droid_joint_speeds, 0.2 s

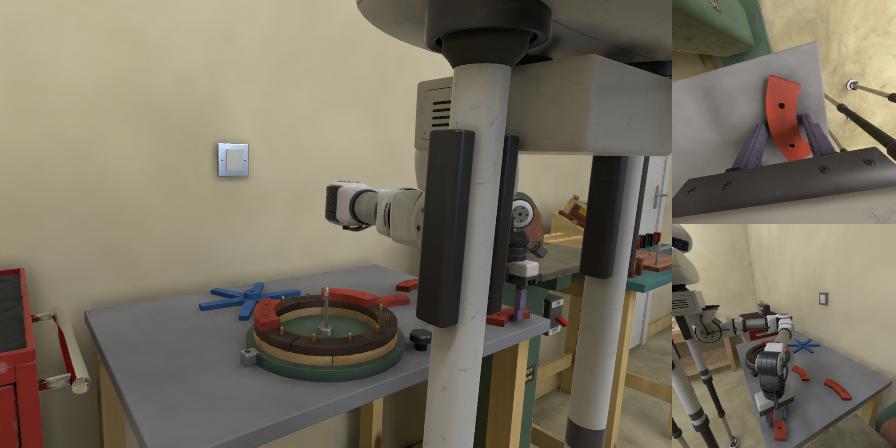R joints 7 88 93 121 93 88 143, 401 -383 17, 0 0 -100, -100 1 0, 50. Torso joints 644. Base. Camera -143 488 351, 80 -58 -15, -59 -81 3

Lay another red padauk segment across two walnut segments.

[0.00, 0.00, 0.01, 0.01, 0.01, -0.01, -0.01, 0.55, 0.000, 0.000, 0.000, 0.00]
